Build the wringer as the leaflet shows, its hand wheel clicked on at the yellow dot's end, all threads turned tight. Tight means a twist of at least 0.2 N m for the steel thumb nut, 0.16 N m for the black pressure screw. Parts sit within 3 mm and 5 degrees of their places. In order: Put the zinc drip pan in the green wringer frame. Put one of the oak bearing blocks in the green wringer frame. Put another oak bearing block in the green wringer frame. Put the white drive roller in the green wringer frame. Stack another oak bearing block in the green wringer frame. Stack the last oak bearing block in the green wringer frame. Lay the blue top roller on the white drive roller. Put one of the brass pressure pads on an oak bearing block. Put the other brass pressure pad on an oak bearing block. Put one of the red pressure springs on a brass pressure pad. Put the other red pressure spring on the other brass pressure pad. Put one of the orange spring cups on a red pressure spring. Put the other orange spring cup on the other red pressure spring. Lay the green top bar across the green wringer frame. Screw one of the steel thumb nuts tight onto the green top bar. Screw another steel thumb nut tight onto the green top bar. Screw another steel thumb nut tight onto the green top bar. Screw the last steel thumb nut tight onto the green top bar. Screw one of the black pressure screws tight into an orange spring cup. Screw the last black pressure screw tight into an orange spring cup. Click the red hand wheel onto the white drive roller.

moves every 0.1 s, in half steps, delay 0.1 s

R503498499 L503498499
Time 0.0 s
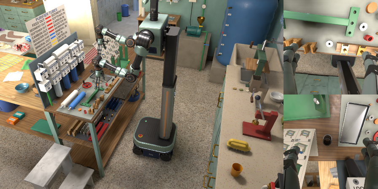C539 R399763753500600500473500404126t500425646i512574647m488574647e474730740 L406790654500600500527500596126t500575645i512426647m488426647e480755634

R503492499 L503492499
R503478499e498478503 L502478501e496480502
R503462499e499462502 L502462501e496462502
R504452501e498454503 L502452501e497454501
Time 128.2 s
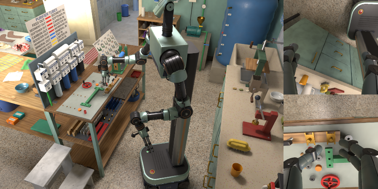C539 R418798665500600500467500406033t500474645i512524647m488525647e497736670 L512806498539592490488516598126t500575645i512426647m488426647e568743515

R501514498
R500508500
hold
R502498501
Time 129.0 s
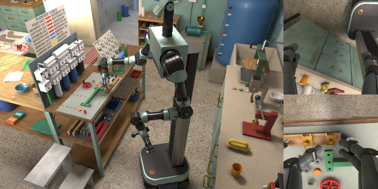C539 R417803665500600500467500406033t500474645i512524647m488525647e497736669 L512806498539592490488516598126t500575645i512426647m488426647e568743515

R500540500
R500542500500502500500
R503534499
R503522499
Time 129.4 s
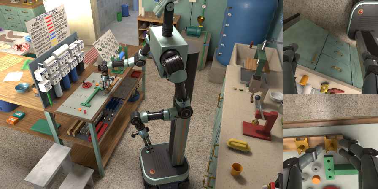C539 R417812666500600500466500406033t500474645i512524647m488525647e495737666 L512806498539592490488516598126t500575645i512426647m488426647e568743515

R503510499
hold
hold
Rt500504500i500495500m500496500
Rm500495500
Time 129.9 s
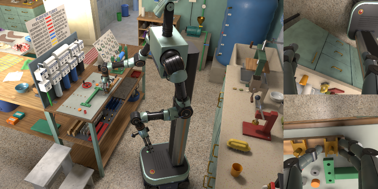C539 R417814666500600500466500406033t500474645i512524647m488524647e495737665 L512806498538592490488516598126t500575645i512426647m488426647e568743515

Rt500504500i500495500m500495500
Rt500504500i500495500m500495500
Rt500504500i500494500m500495500
Rt500501500i500499500m500499500
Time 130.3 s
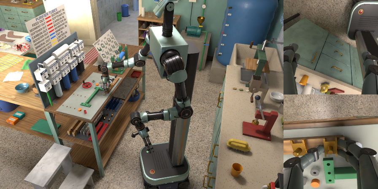C539 R417814665500600500466500406025t500478645i512520647m488520647e495737665 L512806498539592490488516598126t500575645i512426647m488426647e568743515

Rt500503499i500497499m500497499
R502500501t500507498i500495498m500495498
Rt500508497i500493497m500493497
hold
Rt500508497i500492498m500492498
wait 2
R502482501
R502464501
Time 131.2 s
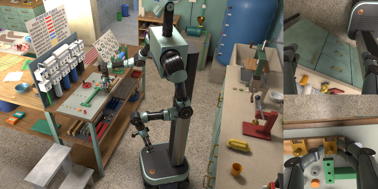C539 R417814665500600500466500406022t500479645i512519647m488519647e495737665 L512806498539592490488516598126t500575645i512426647m488426647e568743515

R499450502500496500500
R497444505502488501500
R483434515502478501500
R467424524500470500500
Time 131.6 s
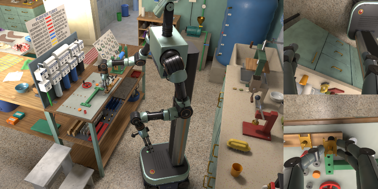C539 R417805666500600500470500405022t500479645i512518647m488519647e496736668 L512806498539592490488516598126t500575645i512426647m488426647e568743515

R457414529500464500500
R457412532501462498500
R462404528501460498500
R471402526500458500500
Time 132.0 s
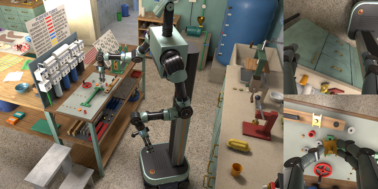C539 R408788672500600500494500400022t500479645i512518647m488519647e488730673 L512806498539592490488516598126t500575645i512426647m488426647e568743515

R482410519498464499500
R493424514498470499500
R498446511500480500500
R501468506500488500500
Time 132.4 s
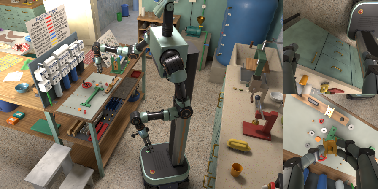C539 R403769677500600500522500402022t500479645i512518647m488519647e482724677 L512806498539592490488516598126t500575645i512426647m488426647e568743515

R501484503
hold
hold
R504496498
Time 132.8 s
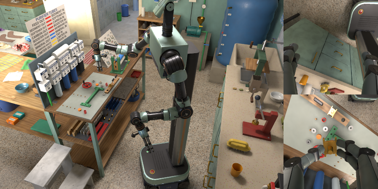C539 R403765678500600500527500404022t500479645i512518647m488519647e481722678 L512806498539592490488516598126t500575645i512426647m488426647e568743515

hold
hold
B502495494
B506485484
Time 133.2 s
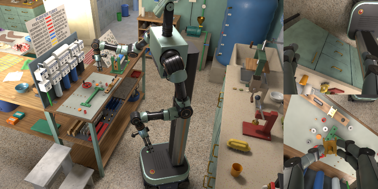C539 R403765678500600500527500404022t500479645i512518647m488519647e481722678 L512806498539592490488516598126t500575645i512426647m488426647e568743515

B510473472
B514463462
B517454453
B519446444
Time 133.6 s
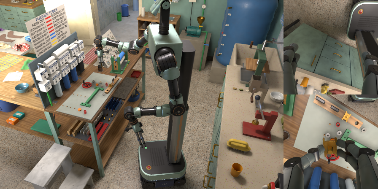C539 R406764702500600500518500402022t500479645i512518647m488519647e483722693 L497806513537592487497515599126t500575645i512426647m488426647e557744524

B520443440
B521438435
B521439436
B521439436
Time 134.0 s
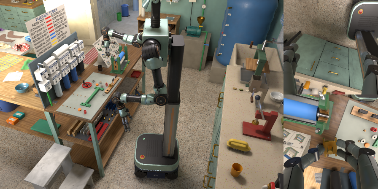C539 R417765752500600500499500400022t500479645i512518647m488519647e491722727 L472806549534592480515516598126t500575645i512426647m488426647e534743547

B519443440
R502496497 B518447445
B516454452
B514463461
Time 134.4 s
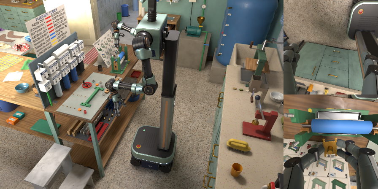C539 R437766796500600499482499402022t500479645i512518647m488519647e506722759 L456805587530592474532516593126t500575645i512426647m488426647e516743574

B510475473
B506486484
hold
hold
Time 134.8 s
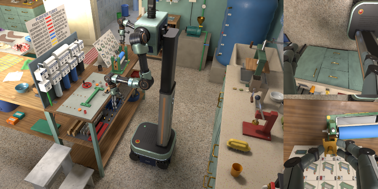C539 R447766814500600499475499403022t500479645i512518647m488519647e515722773 L451805603528592471539516591126t500575645i512426647m488426647e508743588

hold
hold
hold
hold
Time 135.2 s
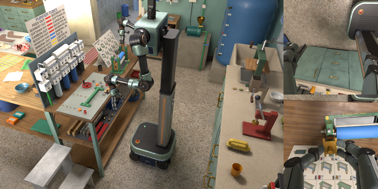C539 R447765811500600500475500403022t500479645i512518647m488519647e515722773 L451806601528592472538516591126t500575645i512426647m488426647e508743589

hold
hold
hold
hold
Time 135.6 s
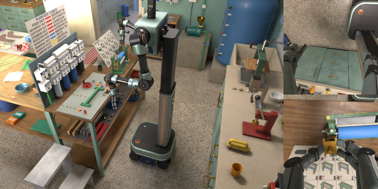C539 R447765812500600500475500403022t500479645i512518647m488519647e515722773 L451806602528592472538516591126t500575645i512426647m488426647e508743589

hold
hold
R498516496
R496534492499500502500
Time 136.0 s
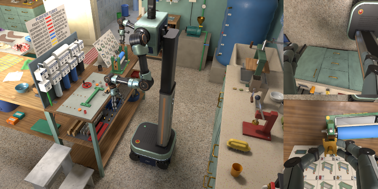C539 R447765812500600500475500403022t500479645i512518647m488519647e515722773 L451806602528592472538516591126t500575645i512426647m488426647e508743589

R497540493
R501534496
R502532497
R504532498
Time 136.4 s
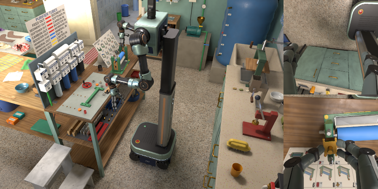C539 R446774811500600499475499403022t500479645i512518647m488519647e514724771 L451806602528592472538516591126t500575645i512426647m488426647e508743589

R503540499
R501546498
R502538497
R502522497
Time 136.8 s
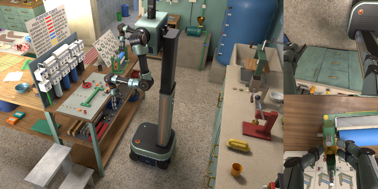C539 R446784811500600499475499403022t500479645i512518647m488519647e513726769 L451806602528592472538516591126t500575645i512426647m488426647e508743589

R501510498
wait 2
Rt500507498i500495498m500495498
Rt500502499i500498499m500498499
Rt500499500i500501500m500501500
Rt500498500i500502500m500502500
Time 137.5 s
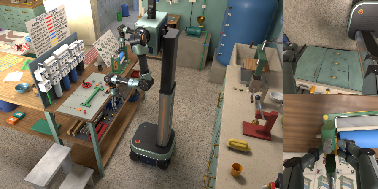C539 R446786811500600499475499403023t500478645i512519647m488519647e513726768 L451806602528592472538516591126t500575645i512426647m488426647e508743589

Rt500497500i500503500m500503500
Rt500496500i500504500m500504500
Rt500496500i500505500m500505500
Rt500498500
hold
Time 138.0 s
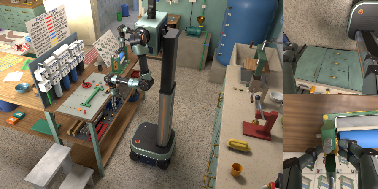C539 R446786811499600499475499403033t500474645i512524647m488524647e513726768 L451806602528592472538516591126t500575645i512426647m488426647e508743589

hold
R503496499
R503480499
R502460497
R502434497
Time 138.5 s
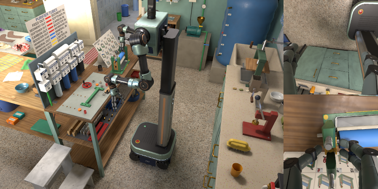C539 R446783811499600499475499403035t500473645i512525647m488526647e513726768 L451806602528592472538516591126t500575645i512426647m488426647e508743589

R502418494m500499500
R499420476502502504500
R497434455507504507500
R496458435509506508500
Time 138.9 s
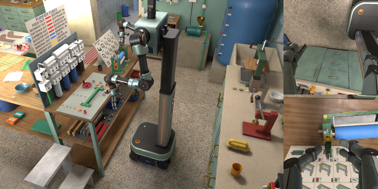C539 R446768808497600501474500403035t500473645i512525647m488525647e516724771 L451806602528592472538516591126t500575645i512426647m488426647e508743589

R494478426510506507500
R496490442508504506500
R498492463
R499496483502502501500
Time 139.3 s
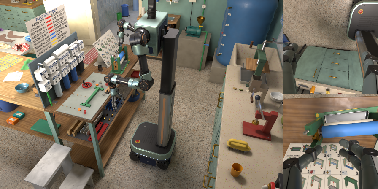C539 R444763795493599508471506405035t500473645i512525647m488525647e519730766 L451806602528592472538516591126t500575645i512426647m488426647e508743589

hold
hold
hold
B500501501
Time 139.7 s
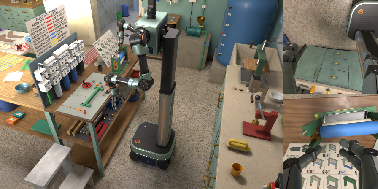C539 R444763794492599509470506405035t500473645i512525647m488525647e519731765 L451806602528592472538516591126t500575645i512426647m488426647e508743589

B499508508
B498522522
R500496493500500500500 B497537536
B496549547
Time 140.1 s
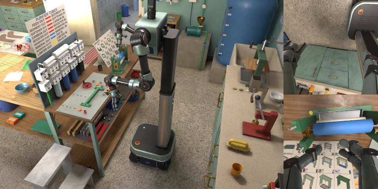C539 R437764787492599507474505404035t500473645i512525647m488525647e515731760 L452805594529592473534517592126t500575645i512426647m488426647e509743584

R496490481 B495555553
B494556554
B494550549
B496541540
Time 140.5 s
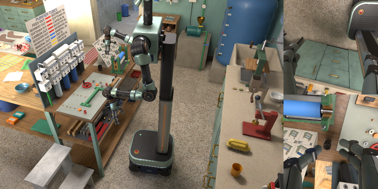C539 R412762744491599507489506401035t500473645i512525647m488525647e495731735 L457806557534592479520515597126t500575645i512426647m488426647e515743559

B497527527
B499510511
hold
hold
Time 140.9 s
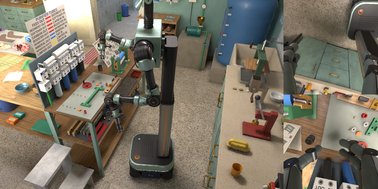C539 R405762727490599507496506400035t500473645i512525647m488525647e486731720 L462806543535592481513515598126t500575645i512426647m488426647e521743547

hold
hold
hold
hold
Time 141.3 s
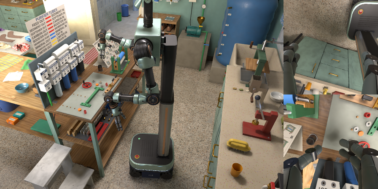C539 R405763730490599506496505400035t500473645i512525647m488525647e485731720 L462805546535592480513516598126t500575645i512426647m488426647e520743547

hold
hold
hold
R507512486500502500500
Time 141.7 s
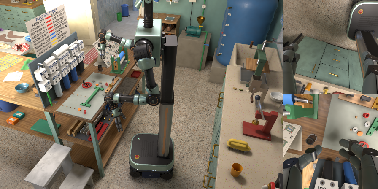C539 R405763729490599506496506400035t500473645i512525647m488525647e486731720 L462806545535592480513516598126t500575645i512426647m488426647e520743547

R514524464498506499500
R522540442498510496500
R527552427498512496500
R531562417498514496500
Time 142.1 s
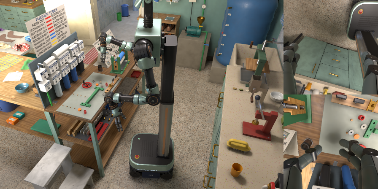C539 R408770720493600505490504401035t500473645i512525647m488525647e487734715 L462806545535592480513516598126t500575645i512426647m488426647e520743547

R532562420498514496500
R534566417496516495500
R532566416496516495500
R532566416495514497500
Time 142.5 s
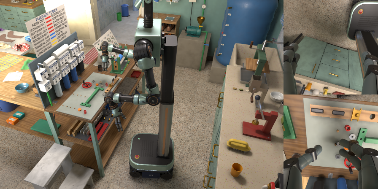C539 R414784703496600503479503402035t500473645i512525647m488525647e493743698 L462806545535592480513516598126t500575645i512426647m488426647e520743547

R531564417497514498500
R528558425497514498500
R526550436497512498500
R520536456497508498500
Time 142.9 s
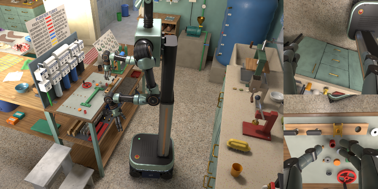C539 R420798686499600501469501405035t500473645i512525647m488525647e499746680 L462806545535592480513516598126t500575645i512426647m488426647e520743547

R511522473498504499500
R506510487
hold
hold
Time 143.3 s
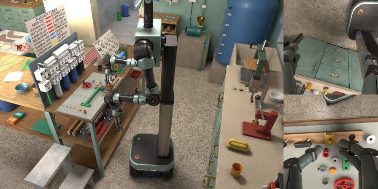C539 R422802680500600500467500406035t500473645i512525647m488525647e502746674 L462806545535592480513516598126t500575645i512426647m488426647e520743547

hold
R502514504500502500500
R504532505
R505542503
R503542502
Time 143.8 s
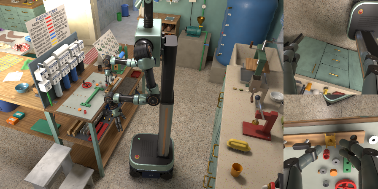C539 R423806681500600500466500406035t500473645i512525647m488525647e502746674 L462806545535592480513516598126t500575645i512426647m488426647e520743547

R502532501
R503522499
R503510499
hold
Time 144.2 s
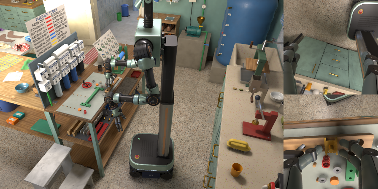C539 R423813681500600500466500406034t500474645i512525647m488525647e502746675 L462806545535592480513516598126t500575645i512426647m488426647e520743547

hold
Rt500503501i500495500m500495500
Rt500504501i500494500
Rt500504501m500494500
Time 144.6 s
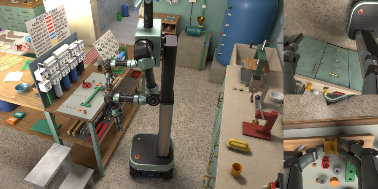C539 R423813681500600501466501406030t500476646i512524647m488523647e502746675 L462806545535592481513516598126t500575645i512426647m488426647e520743547

Rt500506500i500494500m500494500
Rt500506500i500497500m500499500
Rt500503499i500498499m500498499
Rt500506498i500495498m500495498
Rt500508496i500492497m500492497
Rt500509496m500491497
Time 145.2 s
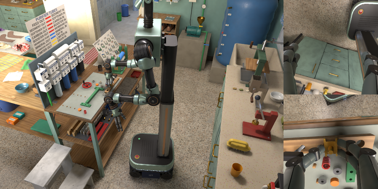C539 R423814681500600500466500406023t500480646i512520647m488520647e502746675 L462806545535592480513516598126t500575645i512426647m488426647e520743547

hold
Rm500492498
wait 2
R502480501
R502460501
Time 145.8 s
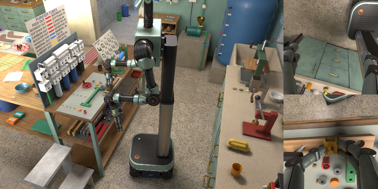C539 R423813681500600500466500406022t500480645i512520647m488520647e502746675 L462806545535592480513516598126t500575645i512426647m488426647e520743547

R501448503
R502438508
R497428529502498501500
R494424556502496501500
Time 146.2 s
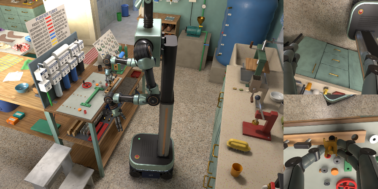C539 R423801682500600500466500406022t500480645i512520647m488520647e502746675 L462806545535592480513516598126t500575645i512426647m488426647e520743547

R493430579502496501500
R494440592
R499446598500498500500
R504450599499496502500
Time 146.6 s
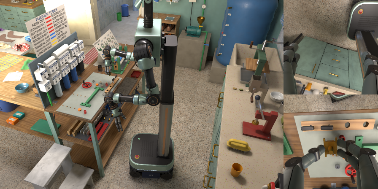C539 R421787699499600501468501405022t500480645i512520647m488520647e500745691 L462806545535592480513516598126t500575645i512426647m488426647e520743547

R509450602
R510450600500498500500
R514448598498496499500
R516448595498496499500
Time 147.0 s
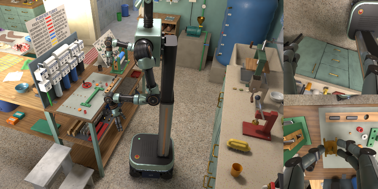C539 R423777722498600501471500404022t500480645i512520647m488520647e501736718 L462806545535592480513516598126t500575645i512426647m488426647e520743547

R520446593498496499500
R524446590
R529458582499496497500
R529472572
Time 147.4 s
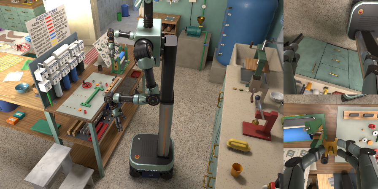C539 R427766742499600500473500404022t500480645i512519647m488520647e506719740 L462806545535592480513516598126t500575645i512426647m488426647e520743547

R523490549
R516500527502498501500
hold
R503498499
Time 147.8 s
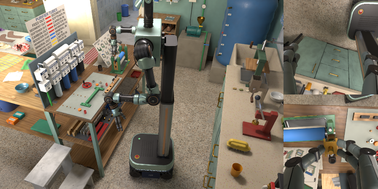C539 R431765751500600500475500403022t500480645i512519647m488520647e511706749 L462805545535592480513516598126t500575645i512426647m488426647e520743547

hold
hold
R504496498
hold
